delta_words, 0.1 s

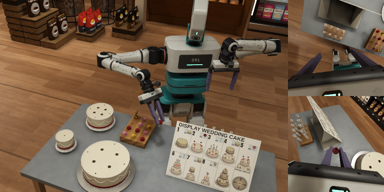R 122 938 1073, 38 79 -49, -79 0 -61, 27. L 452 813 1221, 0 100 0, -99 0 -11, 128. Base. Camera 1979, 2 59 81, 100 -4 0

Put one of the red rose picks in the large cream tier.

R left 4 near 3 cw 1 close 6 L right 0 B500500500
